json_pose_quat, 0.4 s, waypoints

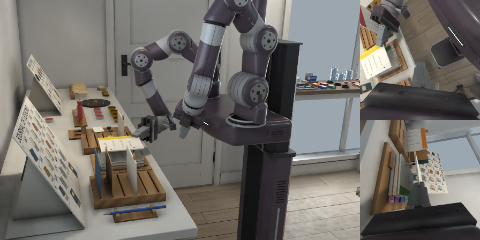R 373 -73 948, 72 70 -5, 0 6 100, 3. L 242 96 1006, 3 -52 -85, -77 54 -36, 0. Base. Camera 645 1284 1426, -30 -91 -28, -95 30 3
{"right": {"position": [0.373, -0.073, 0.948], "rotation": [0.282, 0.267, 0.673, 0.630], "gripper": 0.003}, "left": {"position": [0.242, 0.096, 1.006], "rotation": [0.103, 0.410, -0.870, 0.253], "gripper": 0.000}, "base": [0.000, 0.000, 0.000]}

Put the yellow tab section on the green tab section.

{"right": {"position": [0.374, -0.073, 0.940], "gripper": 0.000}, "left": {"position": [0.242, 0.097, 1.006]}}
